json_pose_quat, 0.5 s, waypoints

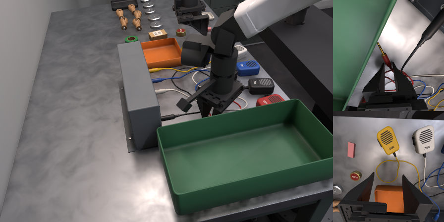R 400 -301 82, -2 -3 -100, -1 100 -3, 75. L 477 94 13, 0 -11 -99, 64 -76 8, 22. Camera 622 608 526, -6 -75 -66, -99 14 -7
{"right": {"position": [0.400, -0.301, 0.082], "rotation": [0.010, 0.007, -1.000, 0.017], "gripper": 0.075}, "left": {"position": [0.477, 0.094, 0.013], "rotation": [0.051, 0.939, 0.340, -0.020], "gripper": 0.022}}

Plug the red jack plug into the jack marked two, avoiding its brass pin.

{"right": {"position": [0.400, -0.300, 0.082]}, "left": {"position": [0.474, 0.096, 0.024], "rotation": [0.041, 0.917, 0.397, -0.018]}}
